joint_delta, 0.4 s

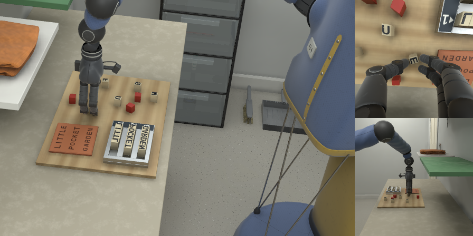R joints 112 26 -118 96 -71 17 85, 811 -124 49, 0 0 -100, 28 96 0, 24, tips 0 -24 176, 15 23 178, -15 22 178. Torso joints 544. Base. Camera 955 1358 1148, -22 -76 -61, -97 21 9

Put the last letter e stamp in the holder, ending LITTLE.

R500500500500500500500491t500503501i500495500m500495500 B500500500
